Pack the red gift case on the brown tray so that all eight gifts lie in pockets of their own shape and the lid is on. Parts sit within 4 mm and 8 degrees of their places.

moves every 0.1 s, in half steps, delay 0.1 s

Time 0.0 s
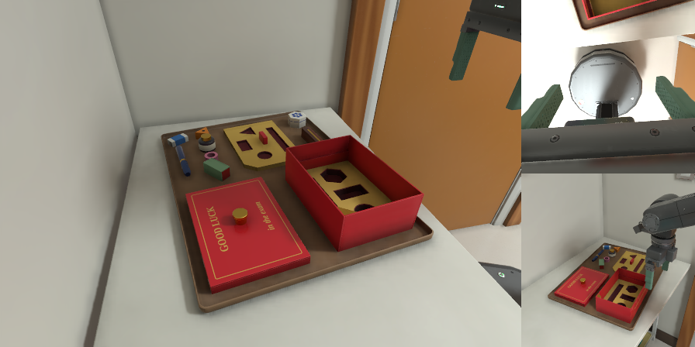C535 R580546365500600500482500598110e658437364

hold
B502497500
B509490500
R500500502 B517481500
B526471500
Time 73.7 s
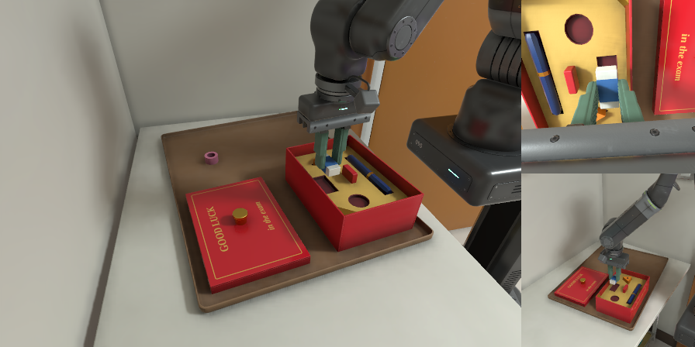C535 R526581369500600500406500467022e580448382

hold
hold
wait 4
R500516502
R500532502500502500500
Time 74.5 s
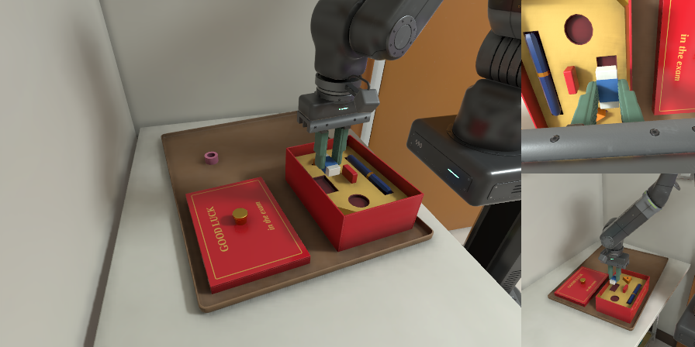C535 R526581369500600500406500467022e580448382

R502540502
R502538502
R502530502
R502520500500500500510
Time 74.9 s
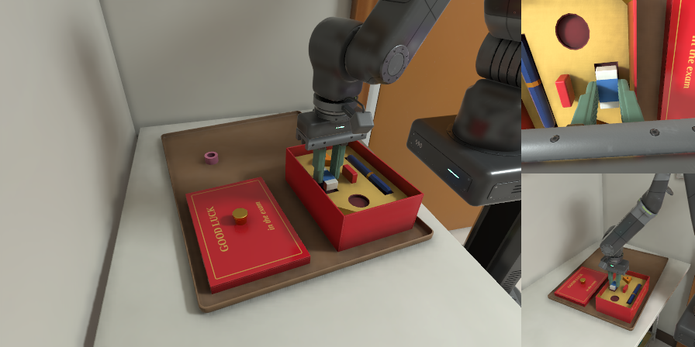C535 R526589370500600500405500468022e575451379

R502510500500500500507
hold
hold
hold
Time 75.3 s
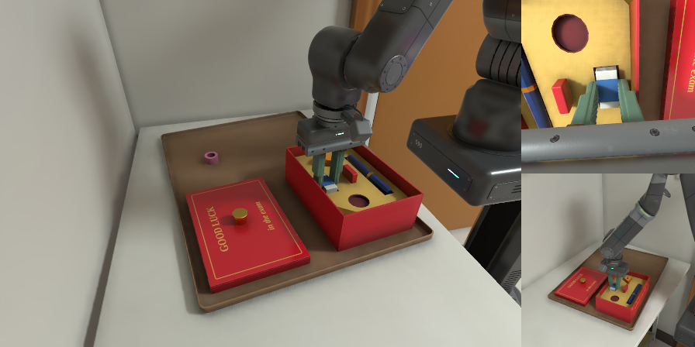C535 R526592369500600500405500468029e573453377

hold
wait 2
R502476502
R502452502
R500432502
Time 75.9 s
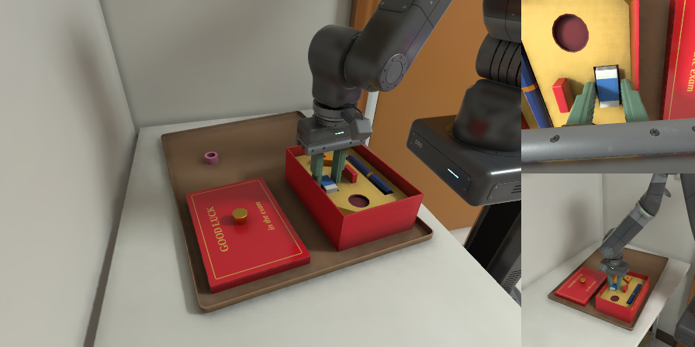C535 R526590369500600500405500468029e574452378

R494424506500500500518
R481442517
R462470529
R441494544
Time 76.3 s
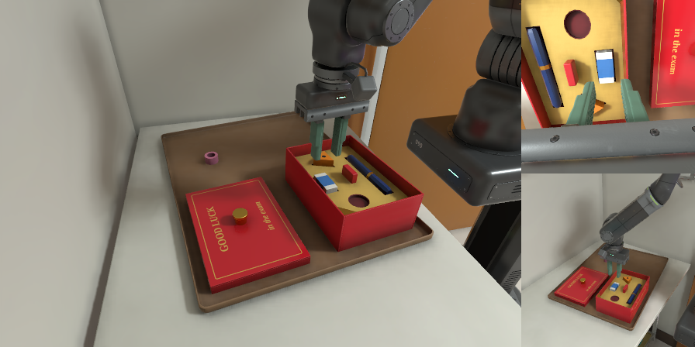C535 R523575372500600500405500468029e582446385

R426504555
R422512559
R422516559
R422520559
